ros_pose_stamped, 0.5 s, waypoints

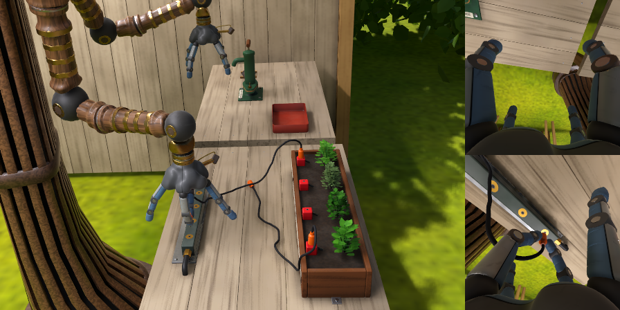R 341 -462 903, -1 1 -100, -33 -94 0, 11, tips 0 -14 179, 124 0 174, 3 16 180, -115 0 177. L 610 368 1065, 0 0 -100, 57 -82 0, 195, tips 0 110 179, 110 0 179, 0 -110 179, -110 0 179. Base. Camera 161 -1708 1731, 22 86 -46, 96 -28 -6
right_pose: {position: {x: 0.3412, y: -0.4622, z: 0.9032}, orientation: {x: -0.986, y: 0.168, z: 0.006, w: 0.003}}
right_gripper: {position: 0.0110}
right_thumb: {thumb_x: 0.0000, thumb_y: -0.0142, thumb_z: 0.1792}
right_index: {index_x: 0.1238, index_y: 0.0000, index_z: 0.1743}
right_middle: {middle_x: 0.0028, middle_y: 0.0164, middle_z: 0.1800}
right_ring: {ring_x: -0.1154, ring_y: 0.0000, ring_z: 0.1771}
left_pose: {position: {x: 0.6100, y: 0.3679, z: 1.0653}, orientation: {x: 0.954, y: 0.301, z: -0.001, w: 0.000}}
left_gripper: {position: 0.1954}
left_thumb: {thumb_x: 0.0000, thumb_y: 0.1098, thumb_z: 0.1788}
left_index: {index_x: 0.1098, index_y: 0.0000, index_z: 0.1788}
left_middle: {middle_x: 0.0000, middle_y: -0.1098, middle_z: 0.1788}
left_ring: {ring_x: -0.1098, ring_y: 0.0000, ring_z: 0.1788}
base: {forward: 0.0000, left: 0.0000, turn_left: 0.000}

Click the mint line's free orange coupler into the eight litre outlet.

right_pose: {position: {x: 0.3326, y: -0.4721, z: 0.9021}, orientation: {x: -0.986, y: 0.168, z: 0.010, w: -0.002}}
right_gripper: {position: 0.0000}
right_thumb: {thumb_x: 0.0000, thumb_y: 0.0076, thumb_z: 0.1654}
right_index: {index_x: 0.1288, index_y: 0.0000, index_z: 0.1708}
right_middle: {middle_x: -0.0003, middle_y: -0.0155, middle_z: 0.1581}
right_ring: {ring_x: -0.1163, ring_y: 0.0000, ring_z: 0.1772}
left_pose: {position: {x: 0.6103, y: 0.3681, z: 1.0651}, orientation: {x: 0.954, y: 0.301, z: -0.001, w: 0.000}}
